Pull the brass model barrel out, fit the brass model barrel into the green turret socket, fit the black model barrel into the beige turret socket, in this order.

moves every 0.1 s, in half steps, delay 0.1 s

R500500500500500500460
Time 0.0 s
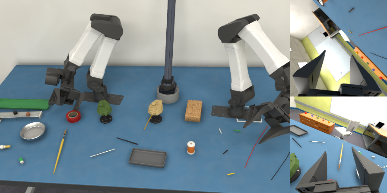C538 R411695487511522403413455480075 L578697443436534431572558462075

R513504502503494507460
R533512506506484519460
R550518509509472529500
R564520511513462536500
R571516511514456542468
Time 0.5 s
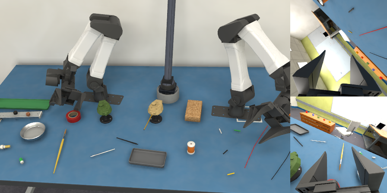C538 R413695488513523404415453477066 L578697443436534431572558462075

R580514512517452546500
R581510513515452545500
R577510513517452542500
R572508512514454542500
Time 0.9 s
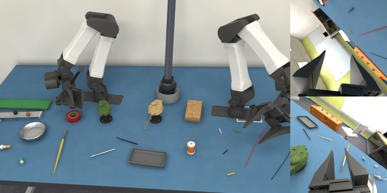C538 R421696488525530408429441461034 L578697443436534431572558462075

R569510510513456541500
R567514508511458540500
R569522510511462537500
R567524506509464536500
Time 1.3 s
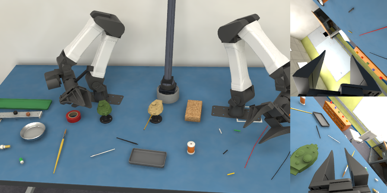C538 R431696489537539416449433446034 L578697443436534431572558462075

R565522504508464537500
R565522502505466538500
R564520499502466538500
R563520498497466539500
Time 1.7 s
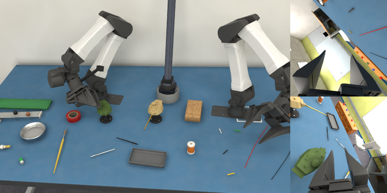C538 R440697490546546424472426438034 L578697443436534431572558462075

R561518494493468541500
R559518493488468541500
R559518490484468543500
R559514490482468543500
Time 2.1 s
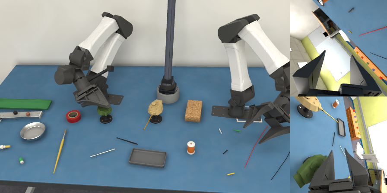C538 R451698491552552432499421438034 L578697443436534431572558462075

R561512487477468543500
R564512486476466542500
R565518484475466539500
R563514481472466536500
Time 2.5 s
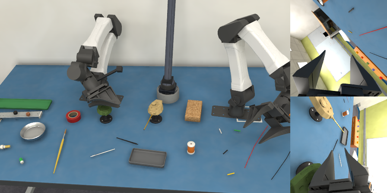C538 R461699492557555439524418448034 L578697443436534431572558462075

R562502475466468535500
R565496470463468532500
R576492465459468527500
R576500465466474520500
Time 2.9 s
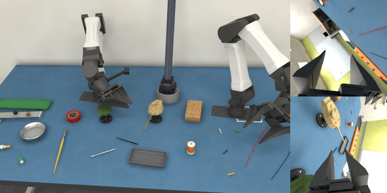C538 R471701493561558445544418463034 L578697443436534431572558462075

R566518468479484512500
R548524473490492508500
R527524480498500503500
R511518488
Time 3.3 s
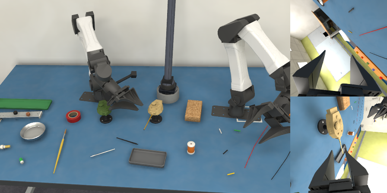C538 R481704492564559450555420477034 L578697443436534431572558462075

R505512493500504500500
R501510498500502500500
hold
hold
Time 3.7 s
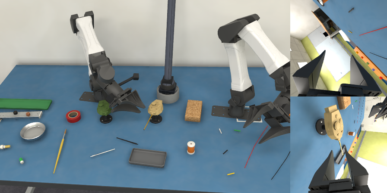C538 R482705490563559449556420477034 L578697443436534431572558462075

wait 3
R513506485497504498500
R525506468492506494500
R539514459
R546522452492504494500
R547518450
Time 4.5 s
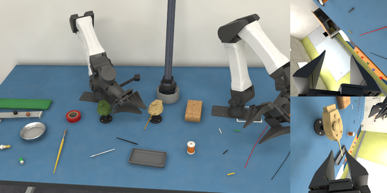C538 R485706488563558449555420477034 L578697443436534431572558462075

R545510453491502496500
R536506462491502496500
R531500470492500497500
hold
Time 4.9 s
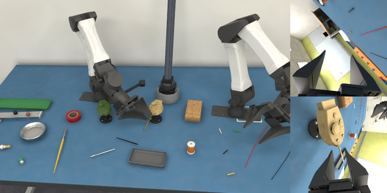C538 R490711485563559450556420476034 L578697443436534431572558462075

R517488480
hold
hold
R506488492497500498466
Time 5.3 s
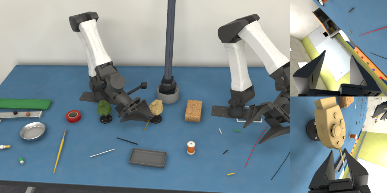C538 R491712484564559450556420477034 L578697443436534431572558462075

R501496498500500500500
R500496500
hold
R496502502
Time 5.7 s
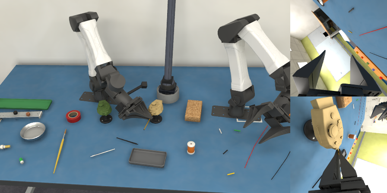C538 R491711484564558450555419478004 L578697443436534431572558462075

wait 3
R494490481493508503500
R488480458484514501500
R482472439478520504500
R478464421470524504500
R474456408466526503500
R470448396462530502500
R468444392461530504500
R476446405
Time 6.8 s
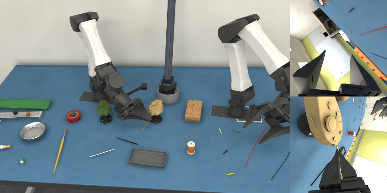C538 R488710478560556442555419479004 L578697443436534431572558462075

R491464443477508501500
R501488474493496500500
R507508500506486499500
R513518519515478496500
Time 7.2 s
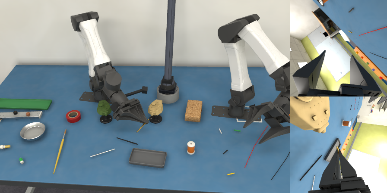C538 R487707471556551434554418482004 L578697443436534431572558462075

R517512522516478494500
hold
R511500512
hold
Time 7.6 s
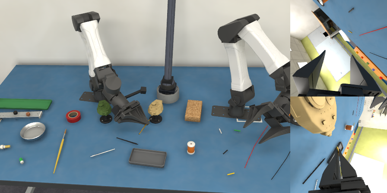C538 R488709474561554442554418481004 L578697443436534431572558462075

R502496501502492501500
R489502505501490513500
R473510510499486526500
R456514513500482542500
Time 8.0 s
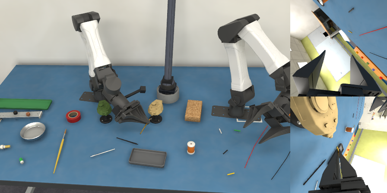C538 R488710475562556444556420482004 L578697443436534431572558462075

R441518515502480553500
R430518516505476559500
R424520515508476565500
R418520516509474567500
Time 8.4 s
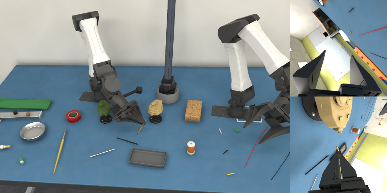C538 R482711475554567449572432487004 L578697443436534431572558462075

R417518517510472569500
R420516520512470570500
R425514520513470568500
R425512520513470568500
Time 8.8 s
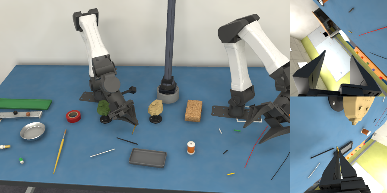C538 R475711476543578454586449494004 L578697443436534431572558462075

R424508517512470567500
R424506515512472567500
R424502515509472567500
R426500511509470567500
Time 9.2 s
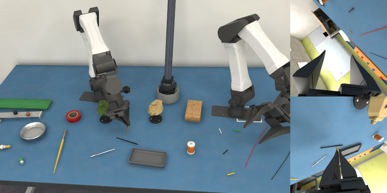C538 R468712476526588461596472502004 L578697443436534431572558462075

R425498509509470567500
R425496506509472567500
R426494504507472566500
R426492504507472566500
